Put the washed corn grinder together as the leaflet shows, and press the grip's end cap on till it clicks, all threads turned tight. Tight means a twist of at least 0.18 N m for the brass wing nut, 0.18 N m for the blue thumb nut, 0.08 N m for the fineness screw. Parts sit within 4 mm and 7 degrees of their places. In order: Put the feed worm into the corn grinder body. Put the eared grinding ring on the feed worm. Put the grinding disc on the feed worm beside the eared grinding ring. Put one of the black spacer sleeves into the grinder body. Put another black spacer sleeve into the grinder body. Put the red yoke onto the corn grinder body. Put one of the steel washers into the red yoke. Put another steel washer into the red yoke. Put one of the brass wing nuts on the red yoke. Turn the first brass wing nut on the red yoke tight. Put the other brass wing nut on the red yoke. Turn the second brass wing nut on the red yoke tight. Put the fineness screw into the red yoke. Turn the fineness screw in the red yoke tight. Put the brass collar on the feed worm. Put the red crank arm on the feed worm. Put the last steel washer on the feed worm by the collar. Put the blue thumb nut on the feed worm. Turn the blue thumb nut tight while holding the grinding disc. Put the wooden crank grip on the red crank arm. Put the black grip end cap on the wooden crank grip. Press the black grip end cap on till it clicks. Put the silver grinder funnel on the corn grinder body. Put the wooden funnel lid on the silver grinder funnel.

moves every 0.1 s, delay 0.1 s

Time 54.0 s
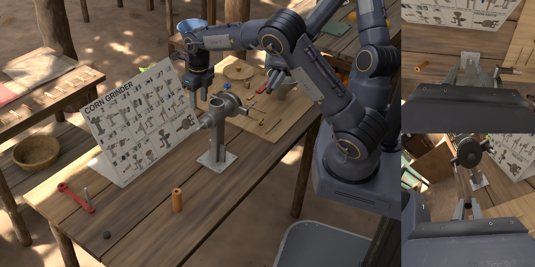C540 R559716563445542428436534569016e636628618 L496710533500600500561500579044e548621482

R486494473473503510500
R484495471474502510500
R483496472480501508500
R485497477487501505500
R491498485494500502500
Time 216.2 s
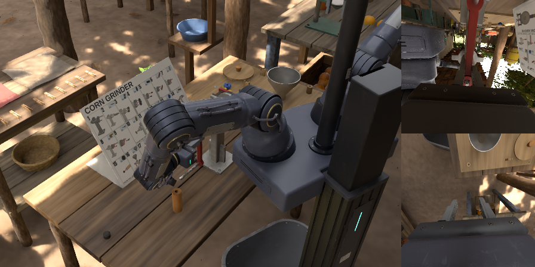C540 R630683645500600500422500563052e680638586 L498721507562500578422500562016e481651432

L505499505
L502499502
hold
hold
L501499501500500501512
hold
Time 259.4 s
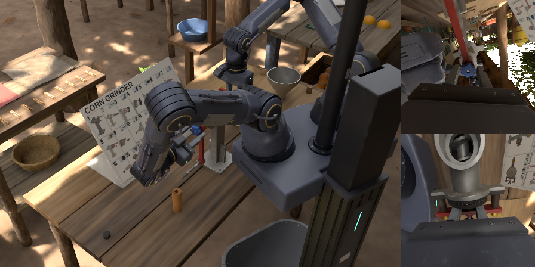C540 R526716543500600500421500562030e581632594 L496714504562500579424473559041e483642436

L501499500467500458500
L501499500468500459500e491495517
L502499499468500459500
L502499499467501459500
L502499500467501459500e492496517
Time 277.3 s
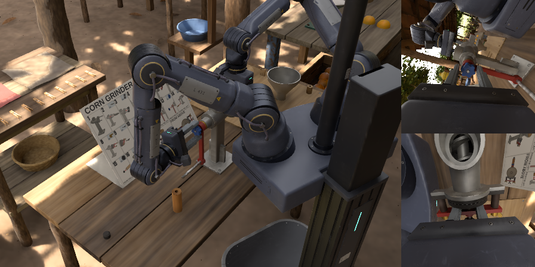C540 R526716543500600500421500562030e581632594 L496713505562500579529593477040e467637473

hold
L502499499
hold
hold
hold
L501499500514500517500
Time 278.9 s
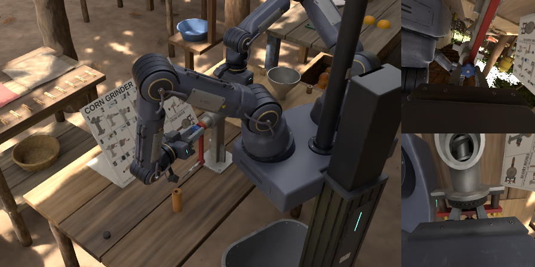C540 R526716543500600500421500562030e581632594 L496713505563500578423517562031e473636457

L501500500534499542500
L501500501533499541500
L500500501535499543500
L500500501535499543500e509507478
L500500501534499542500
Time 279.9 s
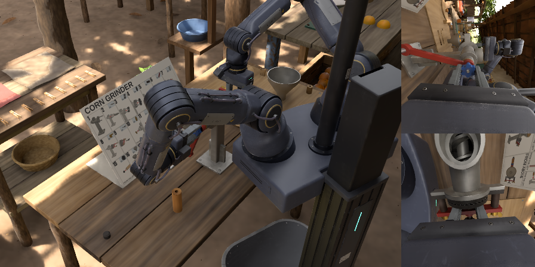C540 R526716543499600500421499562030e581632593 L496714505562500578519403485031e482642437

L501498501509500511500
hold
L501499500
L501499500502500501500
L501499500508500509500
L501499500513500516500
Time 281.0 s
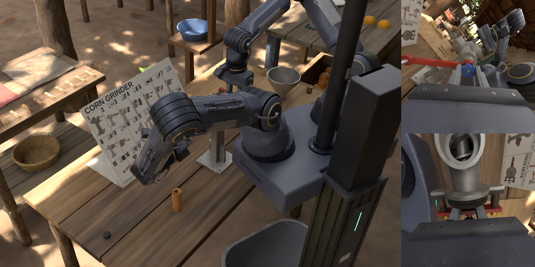C540 R526715543499600500421499562030e581632593 L496714505562500578547420462032e485645431

L501499500
R502500500500500500500
L501499500499500500500
L501499500494500493500
R501499499 L501499500488500485500
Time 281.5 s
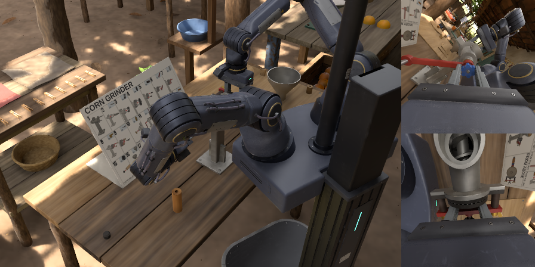C540 R526716543500600500421500562043e581632594 L496714505562500578547420463032e485645431

L501499500485500481500
L501499500485500481500
L502499500485500481500
L502499500485500481500
L502499500485500481500
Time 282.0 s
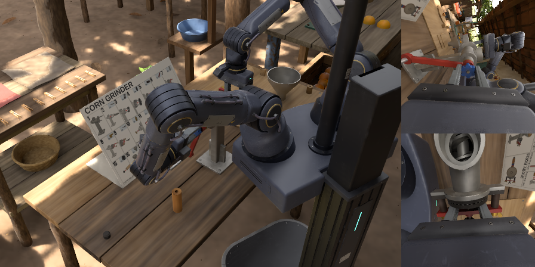C540 R526716543500600500421500562043e581632594 L496714505562500578518403486031e482642436

L502499500486500483500
L502499500491500489500
hold
L501499500500500499500
hold
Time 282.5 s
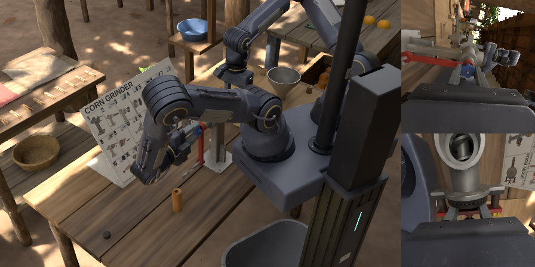C540 R526716543500600500421500562043e581632594 L496714505562501578494400506031e481640440

hold
L502499500501500500510
hold
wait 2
R501497500 L500499498
R501487500 L493499489
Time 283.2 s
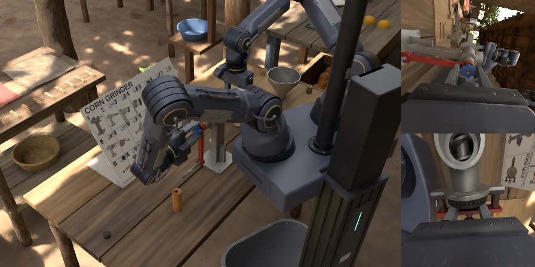C540 R526716543500600500421500562043e581632594 L496714505562500578493400505041e480640440

R502475500 L487500481500500502500
R502464499 L484503478502501511500
R503461500 L486506481504503521500
R508467506 L490509485505505527500
R516475513 L493510488506507529500
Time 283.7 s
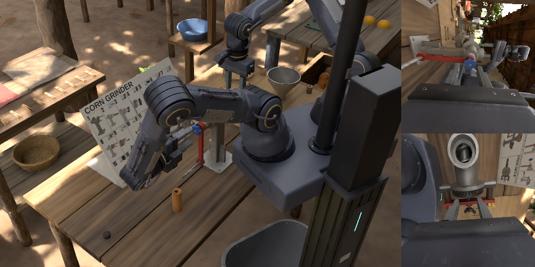C540 R527700543500600500421500562043e588625592 L489716496563510577514401501041e483638439

R529480524 L495510489506508528500e510492496
R540483533 L496510488506509528500
R548486539 L496510487506510528500
R549488539e564493508 L495509487505511527500
R550490540 L494510485505513527500
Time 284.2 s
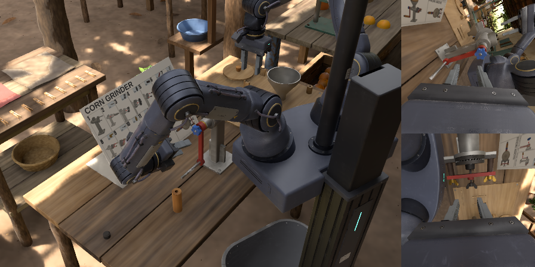C540 R542691557499600500421500562043e609620597 L486721490564533570557419486041e487634438

R551492540 L494510485505515526500
R550492538 L493510484505516525500
R549492536e560497479 L493510484505516523500
R549493536e557503480 L492510482505517523500
R549494535e552517492 L492509482504517522500
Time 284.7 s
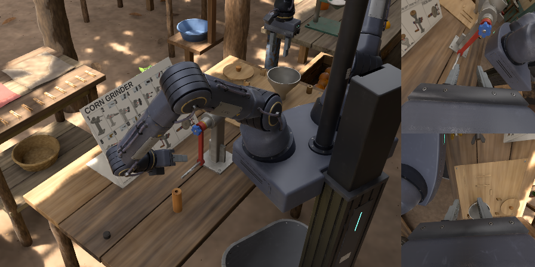C540 R568686578499600500421500562043e645617592 L481727482560556557580455461041e491630438

R550493535e550525496 L490510480503518521500
R550494534e547526493 L489512478503520520500
R545495528e539518486 L487514476503521520500
R536497520e529513486 L487517475502521519500
R521499510e515508493 L491517481501517514500
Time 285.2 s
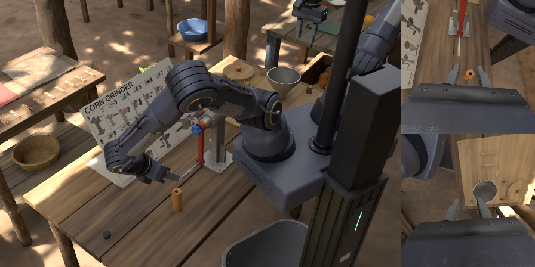C540 R593683596499600499421500562043e671628586 L476733471552575542571489431041e494629436

Re506504498 L497516490501511509500
R501500501 L501510498500505504500
hold
hold
hold
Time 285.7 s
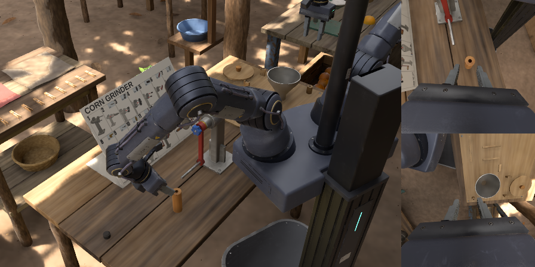C540 R599683598500600500421500562043e676630584 L473739466547582533558500419041e494631435

hold
hold
R500500500
hold
R500500500
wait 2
L505507501
L509514502
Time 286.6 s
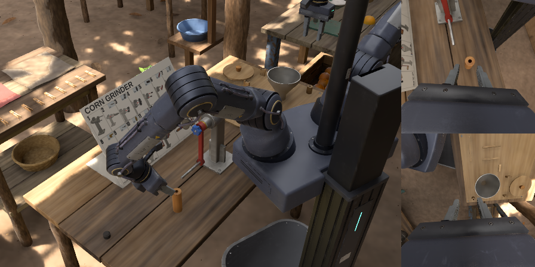C540 R598683598500600500421500562043e675630584 L473740466547582533559500419041e494631435

L511517503
L511518504500500501500
L511517506
L510516506
L509514506
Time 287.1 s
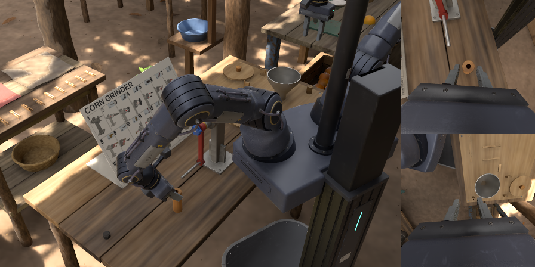C540 R598683598500600500421500562043e675630584 L479749468546582534559500419041e492635432

L507511504
L504506502
L502502501
hold
L501499500500500500460
hold
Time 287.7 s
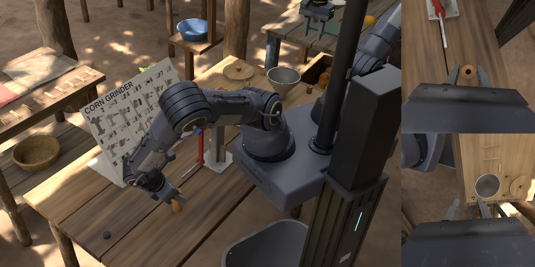C540 R598683598500600500421500562043e675630584 L481753470546582534559500419041e490638431

hold
L500500500
hold
hold
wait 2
L500487500
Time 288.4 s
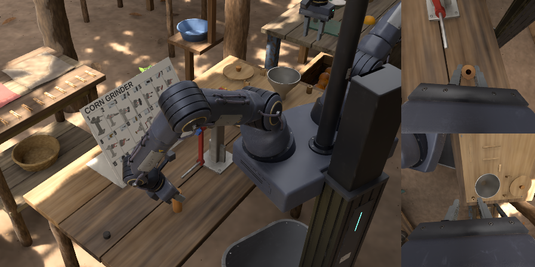C540 R598683598500600500421500562043e675630584 L481753470547582533559500419027e490638431

L500475500500498500500
L499476500497490496500
L497485499494480491500
L494493500492475489500
L494497500491474488500
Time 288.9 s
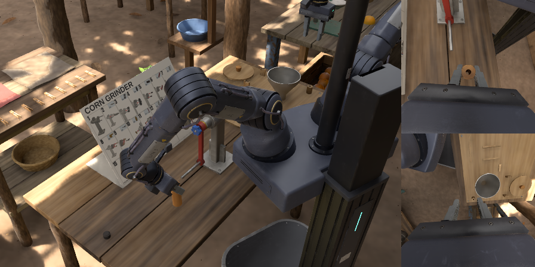C540 R598683598500600500421500562043e675630584 L480744470546581537570492429027e493631434

L495500501491473488500
L495501500491473487500e497504499
L496502501492474486500
L496502501492475486500
L497503501492475486500
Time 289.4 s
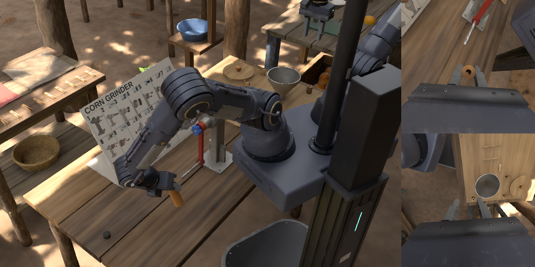C540 R598683598500600500421500562043e675630584 L477744470544577547590464473027e491633435

L497503501492475485500
L497503500492475484500
L497503500492475484500
L497503501492475483500
L497503501492476483500
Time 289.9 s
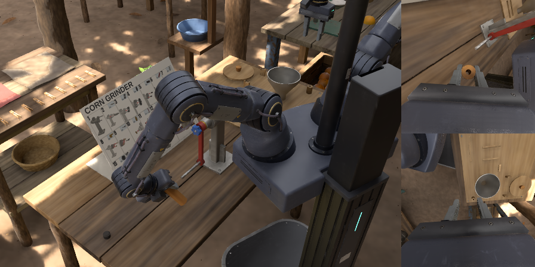C540 R598683598500600500421500562043e675630584 L475746471542572556577439521027e488635436

L497503501493477482500
L496503501493477482500
L497503501493477481500
L497504501493478481500
L497504500494478480500
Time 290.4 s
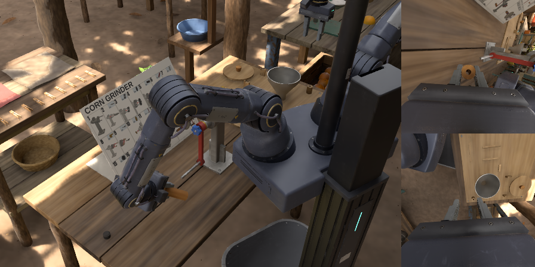C540 R598683598500600500421500562043e675630584 L473748472539566564535425556027e484639437

L497503501494478479500
L496504501494479479500
L496504501494479479500e495509499
L496504500494479479500e495510498
L497504500494480478500e494510500
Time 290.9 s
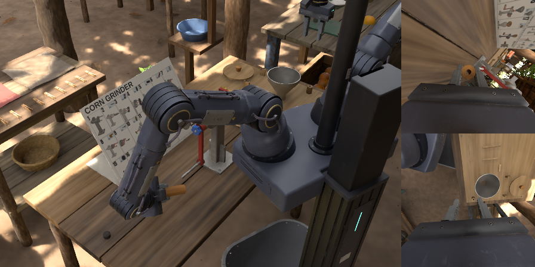C540 R598683598500600500421500562043e675630584 L471751472536560572481429568027e480644437

L497505501495481478500
L497505503495481478500
L501503505496485482500
L505501508497490487500
L505499507499495493500
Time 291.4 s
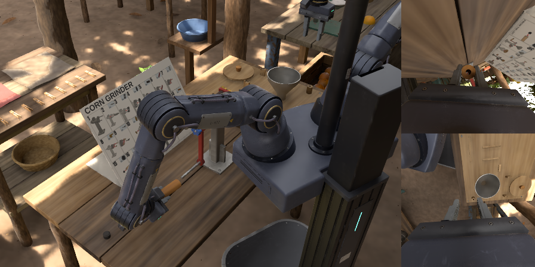C540 R598683598500600500421500562043e675630584 L469753473532553578434453559027e477649438

hold
hold
hold
L502500500500499501500
L504501502
L505500504499499500500
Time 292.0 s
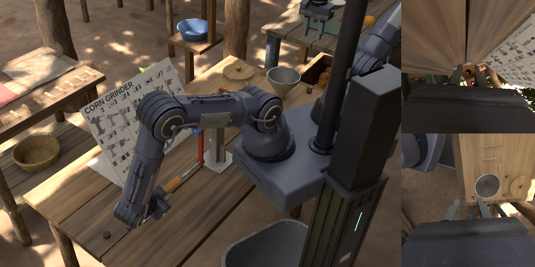C540 R598683598500600500421500562043e675630584 L471753475531552579429457556027e477649438

L505500506
L506499506
L505499506
L504499504
hold
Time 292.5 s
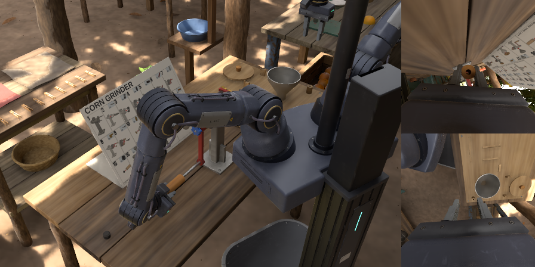C540 R598683598500600500421500562043e675630584 L473753478531553579428458556027e477648439

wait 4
L500500499
hold
hold
L500500500
hold
L501500501
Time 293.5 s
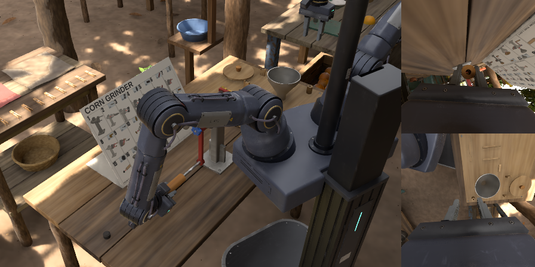C540 R598683598500600500421500562043e675630584 L473753478531553579428458556027e477648439

L505500506
L510500512
L514500516
L516500518
L516500519
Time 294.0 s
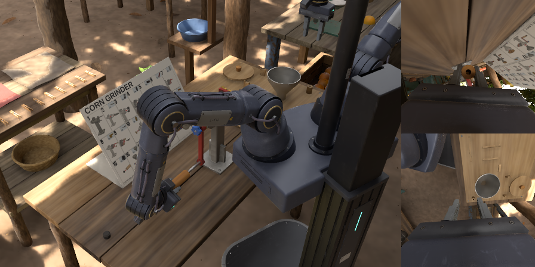C540 R598683598500600500421500562043e675630584 L477754483531553579428458556027e477647439

L515500519
L516500519
L515499518
L513499516
L511500512
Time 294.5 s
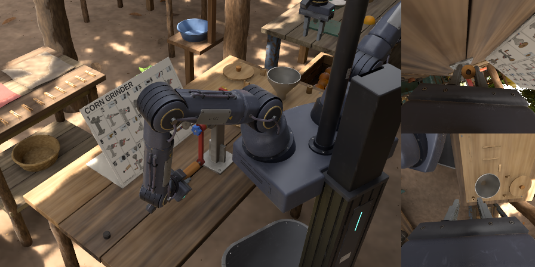C540 R598683598500600500421500562043e675630584 L485754493531553579428458556027e477645441

L506500506
hold
L501499501
hold
L501499501501500500514
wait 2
L502499500500500500500
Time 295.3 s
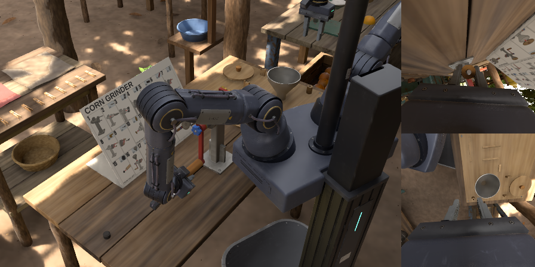C540 R598683598500600500421500562043e675630584 L487754496530553579429458556027e477645441

L501500500
hold
L499500498
L493499490
L485499480500500500492
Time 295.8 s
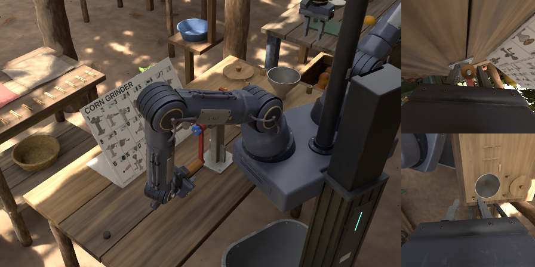C540 R598683598500600500421500562043e675630584 L487754496530553579429458556041e477645441

L478500471499500502500
L474501466497500505500
L467499462493501512500
L461496458488502519500e514479499
L462494462485502523500e517473502
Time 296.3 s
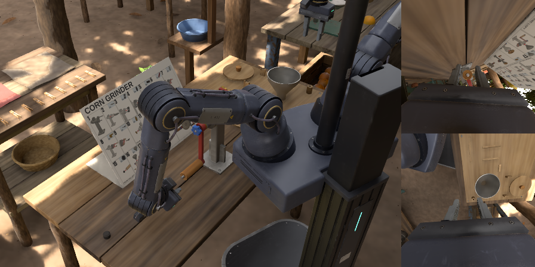C540 R598683598500600500421500562043e675630584 L474754480526560576433454558033e478643440

L464493466483503525500
L467493471482504524500
L468493474481505523500
L469494475479506522500
L470495476478506522500
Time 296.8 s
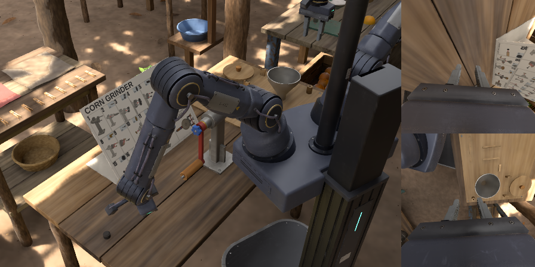C540 R598683598500600500421500562043e675630584 L455751462499585552458452577033e486629444

L472497478478506520500
L472498477477506518500
L471502478476507517500
L471507479476507516500
L476513484480505512500
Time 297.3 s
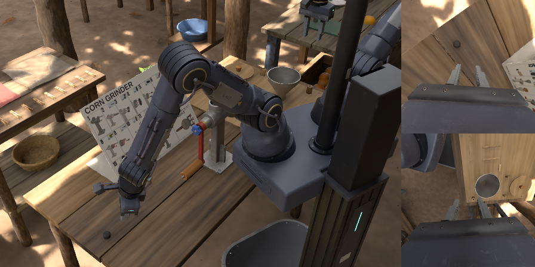C540 R598683598500600500421500562043e675630584 L437750449467594511485483597033e489625446

L483515489485503508500
L491511495492502504500
hold
hold
hold
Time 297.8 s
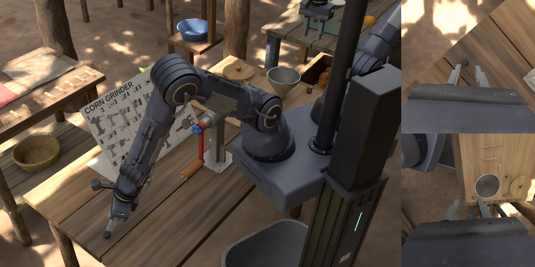C540 R598683598500600500421500562043e675630584 L431755445458591496490500600033e486630445

hold
L498507496
L496514493
L494518493
L493518495500500501500
L494516498
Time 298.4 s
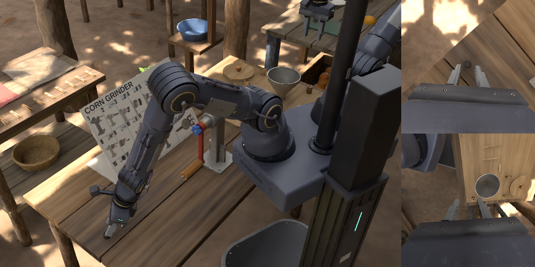C540 R598683598500600500421500562043e675630584 L429760443458591496490500600033e483634442

L495513499
L497507500
L499502500
hold
L501499500500500500467
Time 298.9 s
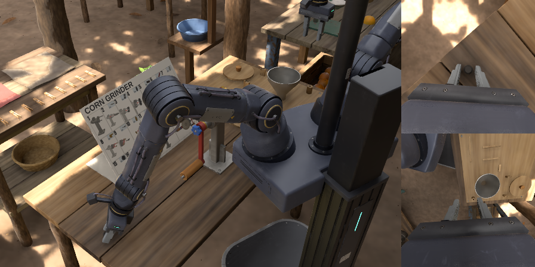C540 R598683598500600500421500562043e675630584 L427766442458590496490500600033e481640440

hold
hold
hold
hold
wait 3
L501488499
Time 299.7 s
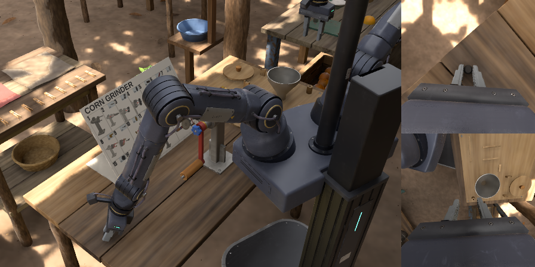C540 R598683598500600500421500562043e675630584 L427766442458590496490500600021e481640440

L502477500
L506473502505499497500
L512477504510498494500
L520482508516497490500
L528487513521496486500
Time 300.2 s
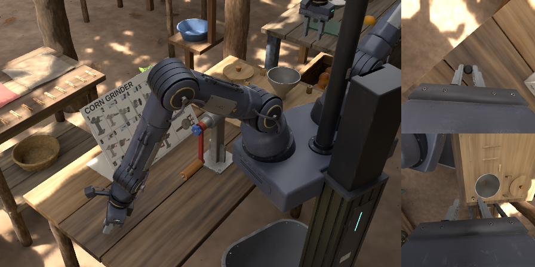C540 R598683598500600500421500562043e675630584 L429756443461592502489493599021e484631444

L531489516524495484500
L532491518524495482500
L532494520523495481500
L531495521522496480500
L531496522520496479500
